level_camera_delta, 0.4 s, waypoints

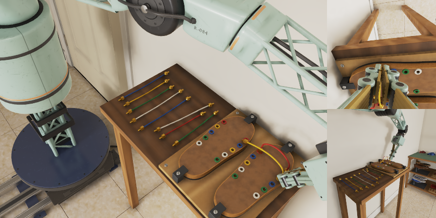R 314 693 370, -18 91 38, -91 0 -42, 2. Base. Camera 760, 0 75 66, 100 0 0

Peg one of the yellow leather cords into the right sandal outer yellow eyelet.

R500502499500500500515 B501500500
